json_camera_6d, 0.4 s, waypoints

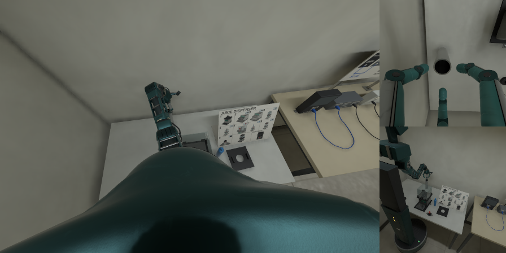R -158 -129 861, 0 47 88, -32 84 -45, 65, tips 0 -41 152, 35 20 152, -35 20 152. Base. Camera 930, 0 -47 -88
{"arm": {"position": [-0.158, -0.129, 0.861], "rotation": [0.947, 0.284, -0.150, -0.321, 0.835, -0.446], "gripper": 0.065, "thumb": [0.000, -0.041, 0.152], "index": [0.035, 0.020, 0.152], "middle": [-0.035, 0.020, 0.152]}, "base": [0.000, 0.000, 0.000]}

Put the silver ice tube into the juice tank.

{"arm": {"position": [-0.154, -0.105, 0.907], "rotation": [0.947, 0.284, -0.150, -0.322, 0.835, -0.447], "gripper": 0.066, "thumb": [0.000, -0.042, 0.152], "index": [0.036, 0.021, 0.152], "middle": [-0.035, 0.021, 0.152]}, "base": [0.000, 0.000, 0.001]}
